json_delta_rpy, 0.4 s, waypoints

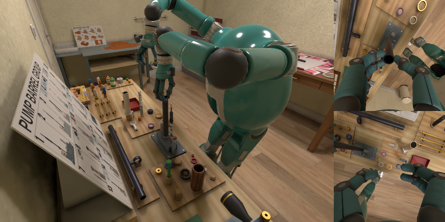R 445 -109 334, 21 16 -97, 58 -82 -1, 44, tips 0 -31 129, 12 30 131, -12 30 131. L 400 91 266, 1 -1 -100, -77 -64 0, 15, tips 0 17 145, 12 -16 146, -12 -15 146. Base. Camera 542 733 617, -19 -82 -54, -97 23 -1

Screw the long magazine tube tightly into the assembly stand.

{"right": {"position": {"x": 0.3, "y": 0.0, "z": -0.1}, "thumb": {"thumb_x": 0.0, "thumb_y": -0.8, "thumb_z": 0.3}, "index": {"index_x": 0.0, "index_y": -0.1, "index_z": 0.3}, "middle": {"middle_x": 0.0, "middle_y": -0.1, "middle_z": 0.3}}, "left": {"position": {"x": 0.8, "y": 1.3, "z": -1.0}, "rotation": {"roll": 0.3, "pitch": -0.3, "yaw": -46.0}, "grip": 0.00, "thumb": {"thumb_x": 0.0, "thumb_y": -13.8, "thumb_z": -5.7}, "index": {"index_x": 0.0, "index_y": 11.5, "index_z": -4.4}, "middle": {"middle_x": 0.0, "middle_y": 9.5, "middle_z": -3.5}}, "base": {"forward": -0.1, "left": 0.0, "turn_left": 0.0}}
